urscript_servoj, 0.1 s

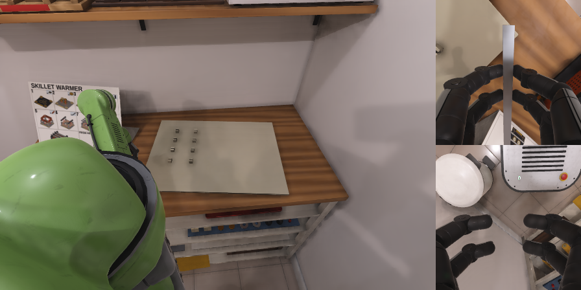R joints -5 -40 -10 136 147 105 62, 173 -189 768, 1 0 -100, 0 100 0, 34, tips 19 -25 130, 18 25 131, -18 25 131, -18 -25 130. L joints 68 -1 80 34 119 150 43, 259 628 1011, 0 -1 -100, -99 14 0, 6, tips 18 10 146, 18 -12 146, -18 -11 146, -18 10 146. Torso joints 752. Base. Head 39 46. Camera 93 53 1601, 54 44 -72, 63 -77 0
servoj([-0.0822, -0.6948, -0.1675, 2.3765, 2.5657, 1.8242, 1.0782]) # right
rq_move(187) # right
set_thumb([0.019, -0.025, 0.130]) # right
set_index([0.018, 0.025, 0.131]) # right
set_middle([-0.018, 0.025, 0.131]) # right
set_ring([-0.018, -0.025, 0.130]) # right
servoj([1.1797, -0.0094, 1.4009, 0.5855, 2.0721, 2.6129, 0.7484]) # left
rq_move(244) # left
set_thumb([0.018, 0.010, 0.146]) # left
set_index([0.018, -0.012, 0.146]) # left
set_middle([-0.018, -0.011, 0.146]) # left
set_ring([-0.018, 0.010, 0.146]) # left
set_torso([0.752])
set_base([0.000, 0.000, 0.0000])
set_head([0.6841, 0.8002])

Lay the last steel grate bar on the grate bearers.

servoj([-0.0797, -0.6944, -0.1682, 2.3752, 2.5666, 1.8223, 1.0768]) # right
servoj([1.2881, 0.0656, 1.3120, 0.6094, 2.0603, 2.6208, 0.8856]) # left
rq_move(255) # left
set_thumb([0.018, -0.012, 0.134]) # left
set_index([0.018, 0.019, 0.129]) # left
set_middle([-0.018, 0.019, 0.129]) # left
set_ring([-0.018, -0.019, 0.129]) # left
set_head([0.6822, 0.8002])
